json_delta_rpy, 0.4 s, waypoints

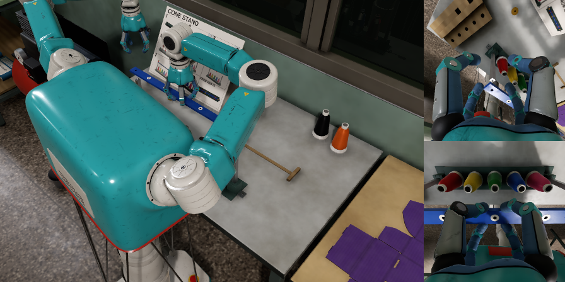R 312 113 285, -1 -1 -100, -62 -79 1, 32, tips 0 -21 122, 21 0 122, 0 24 122, -24 0 122. L 338 391 329, 1 0 -100, 99 11 1, 57, tips 0 36 123, 36 0 123, 0 -35 123, -35 0 123. Base. Camera -268 -692 1116, 45 52 -72, 75 -66 -1

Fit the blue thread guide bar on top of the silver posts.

{"right": {"position": {"x": -1.0, "y": 0.3, "z": -1.8}, "grip": 0.14, "thumb": {"thumb_x": 0.0, "thumb_y": 28.0, "thumb_z": -18.0}, "index": {"index_x": -37.7, "index_y": 0.0, "index_z": -27.9}, "middle": {"middle_x": -2.0, "middle_y": -40.0, "middle_z": -29.0}, "ring": {"ring_x": 38.8, "ring_y": 0.0, "ring_z": -28.3}}, "left": {"position": {"x": -0.1, "y": 0.0, "z": 0.0}, "thumb": {"thumb_x": 0.0, "thumb_y": -0.2, "thumb_z": -0.2}, "index": {"index_x": 0.0, "index_y": 0.0, "index_z": -0.2}, "middle": {"middle_x": 0.0, "middle_y": -0.5, "middle_z": -0.2}, "ring": {"ring_x": -0.6, "ring_y": 0.0, "ring_z": -0.1}}}
